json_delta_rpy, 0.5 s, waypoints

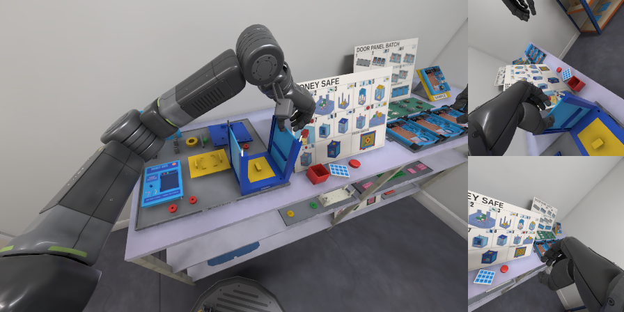R 498 -352 303, 25 -9 -96, 91 -33 26, 20, tips 15 29 124, 21 64 125, 4 64 125, -13 65 121, -28 67 109. L 534 -56 205, 26 5 -97, -34 94 -4, 20, tips 15 -29 124, 22 -64 125, 4 -65 126, -12 -65 121, -27 -67 109. Base. Head 12 38. Camera 154 15 473, 67 16 -73, 20 -98 -3

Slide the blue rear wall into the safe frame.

{"right": {"position": {"x": -0.1, "y": -0.2, "z": 0.0}, "thumb": {"thumb_x": -0.1, "thumb_y": -0.1, "thumb_z": 0.0}, "index": {"index_x": 0.2, "index_y": -0.6, "index_z": 0.0}, "middle": {"middle_x": 0.0, "middle_y": -0.5, "middle_z": 0.0}, "ring": {"ring_x": 0.0, "ring_y": 0.1, "ring_z": 0.0}, "little": {"little_x": -0.3, "little_y": -0.3, "little_z": 0.2}}, "left": {"position": {"x": 0.1, "y": 0.4, "z": 53.7}, "thumb": {"thumb_x": -0.3, "thumb_y": -0.1, "thumb_z": 0.0}, "index": {"index_x": 0.2, "index_y": 0.1, "index_z": 0.0}, "middle": {"middle_x": 0.0, "middle_y": -0.5, "middle_z": 0.1}, "ring": {"ring_x": 0.0, "ring_y": -0.1, "ring_z": 0.0}}}
